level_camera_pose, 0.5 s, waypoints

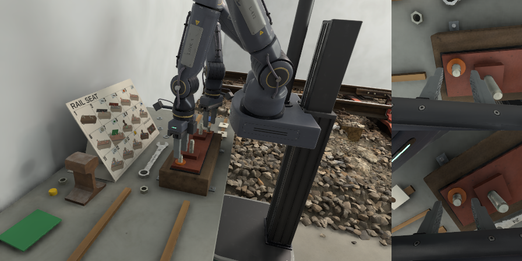R 89 381 928, 0 100 0, -61 0 -79, 46. L -21 383 666, -1 100 0, 39 0 92, 43. Base. Camera 514, 3 42 91, 100 -8 0
R522595482500600500439500421046 L495596417499600500539500592043 B500500500

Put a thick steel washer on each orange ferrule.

R521589495500600500416500446048 L486593432500600500561500579048
